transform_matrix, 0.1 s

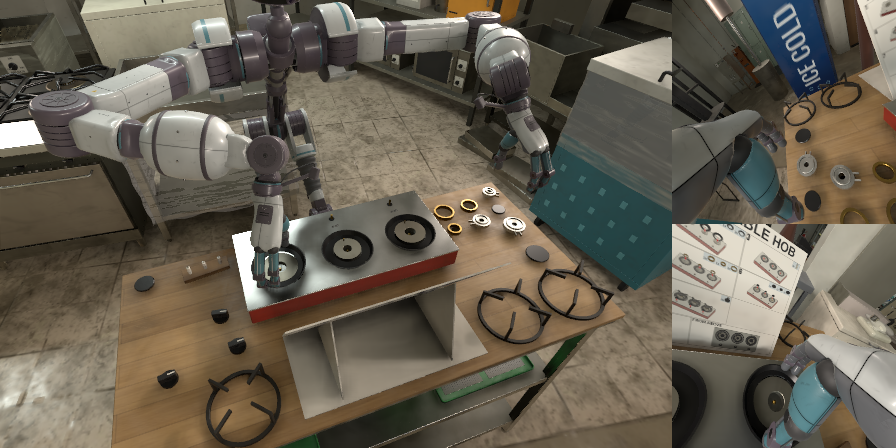R 721 -183 113, -7 3 -100, 86 -51 -7, 99, tips 21 -2 153, 34 116 155, 9 120 155. L 688 496 159, 0 0 -100, -97 -25 0, 93, tips 22 -2 154, 33 -115 155, 9 -116 154. Base. Camera 1336 -237 817, -68 22 -70, 33 94 -2
right matrix: 0.507 0.859 -0.068 0.721 0.862 -0.506 0.030 -0.183 -0.008 -0.074 -0.997 0.113; gripper: 0.099; thumb: 0.021 -0.002 0.153; index: 0.034 0.116 0.155; middle: 0.009 0.120 0.155
left matrix: 0.248 -0.969 0.000 0.688 -0.969 -0.248 0.001 0.496 -0.001 0.000 -1.000 0.159; gripper: 0.093; thumb: 0.022 -0.002 0.154; index: 0.033 -0.115 0.155; middle: 0.009 -0.116 0.154
base: 0.000 0.000 0.000

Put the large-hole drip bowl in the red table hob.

right matrix: 0.507 0.859 -0.068 0.718 0.862 -0.506 0.030 -0.181 -0.008 -0.074 -0.997 0.111; gripper: 0.085; thumb: 0.022 0.012 0.155; index: 0.033 0.108 0.155; middle: 0.009 0.114 0.155
left gripper: 0.076; thumb: 0.022 -0.011 0.154; index: 0.033 -0.105 0.155; middle: 0.009 -0.105 0.154
